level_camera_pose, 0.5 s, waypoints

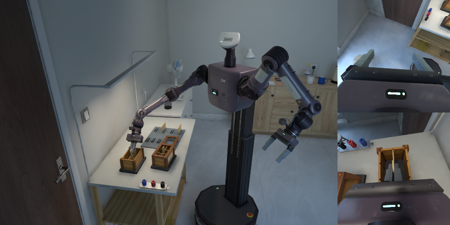R -299 941 1450, -20 67 -71, -96 0 27, 3. L 462 678 984, -66 73 -17, -17 8 98, 110. Base. Camera 1055, -2 41 91, 100 4 0
R425735613480567429404500527003 L616670496434573483483508598110 B500500500

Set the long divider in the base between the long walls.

R425736613480567429404500527000 L616669496434573483483508598110
